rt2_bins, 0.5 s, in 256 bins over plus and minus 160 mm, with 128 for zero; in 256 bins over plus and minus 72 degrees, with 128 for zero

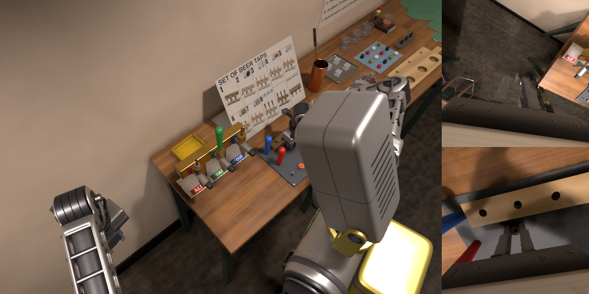R 321 -400 16, 1 0 -100, -24 -97 0, 18. L 460 315 353, 0 0 -100, 0 -100 0, 26. Base. Camera 119 333 1052, 35 -45 -82, -81 -59 -3

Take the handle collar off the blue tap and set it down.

0 128 128 128 128 128 128 172 128 128 128 128 128 128 194 128 128 128
